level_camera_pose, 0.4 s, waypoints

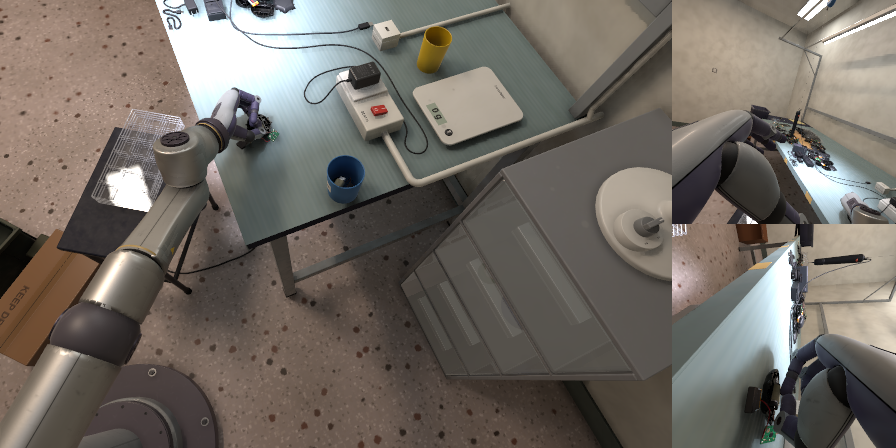R -114 687 520, 71 63 32, -29 -15 94, 0, tips 17 43 112, 23 55 113, 5 33 89, -11 29 79. L -466 403 208, 66 52 54, 44 33 -84, 106, tips 17 12 136, 28 -115 137, 6 -116 138, -18 -116 134. Camera 1456, 6 92 38, 100 -6 0
R471672380571563532471485594000t500500500i500500500m500500500r500500500 L384601302566552554544533416106t500500500i500500500m500500500r500500500

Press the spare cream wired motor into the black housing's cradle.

R471673380571563532471485594000t500501500m500499500
